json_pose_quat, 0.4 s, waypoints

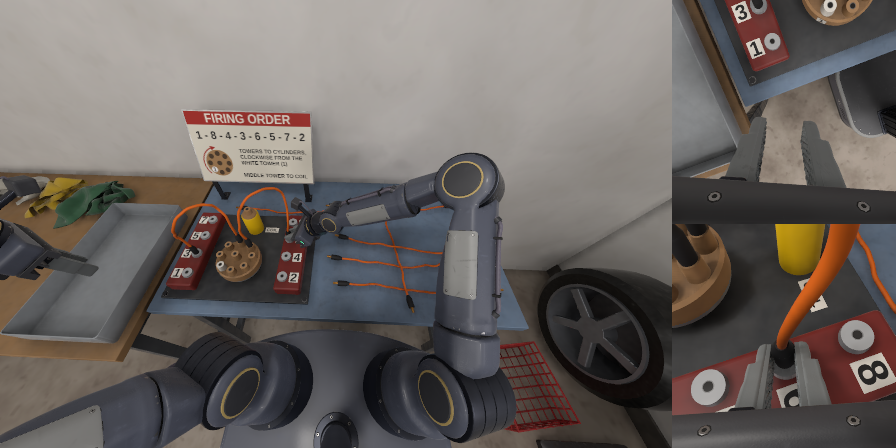R 461 176 84, 20 69 -70, 97 -26 1, 17. L 216 498 313, 19 -8 -98, -43 -90 0, 28. Base. Head 3 53. Camera 43 4 701, 60 3 -80, 5 -100 0
{"right": {"position": [0.461, 0.176, 0.084], "rotation": [0.231, -0.730, -0.562, -0.313], "gripper": 0.017}, "left": {"position": [0.216, 0.498, 0.313], "rotation": [0.021, 0.970, -0.220, 0.100], "gripper": 0.028}, "base": [0.000, 0.000, 0.000], "head": [0.049, 0.921]}

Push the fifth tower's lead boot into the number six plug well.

{"right": {"position": [0.461, 0.176, 0.071], "rotation": [0.228, -0.734, -0.564, -0.301], "gripper": 0.000}, "left": {"position": [0.217, 0.499, 0.312], "rotation": [0.021, 0.970, -0.220, 0.099]}}
